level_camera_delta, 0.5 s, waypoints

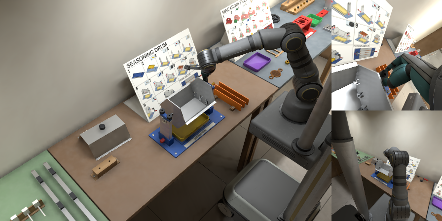R 172 928 1084, -1 100 -1, 33 1 94, 8, tips 12 25 104, 13 55 105, 6 38 53. Base. Camera 1116, -1 72 69, 100 1 0

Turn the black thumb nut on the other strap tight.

R501499499501626499492t502513496i502488497m500500501 B500500500
